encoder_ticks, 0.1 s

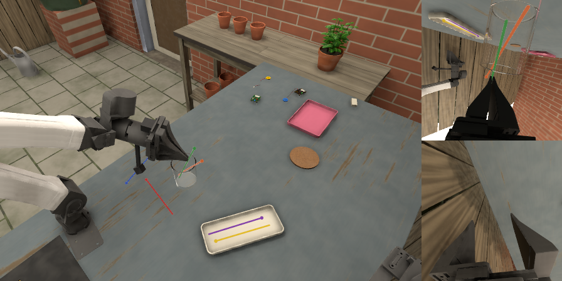R joints 0 26 73 82 90 1, 398 -296 940, -1 1 -100, 1 100 1, 75. L joints -8 -26 155 -14 34 -21, 358 208 941, 62 -75 -24, 77 64 1, 2. Camera 155 -178 1452, 42 55 -72, 78 -63 -3
2052,2339,2883,2979,3068,2061,75,1958,1753,3809,1890,2439,1804,2

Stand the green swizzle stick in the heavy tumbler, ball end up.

2052,2339,2883,2979,3068,2061,75,1954,1763,3829,1859,2433,1801,0
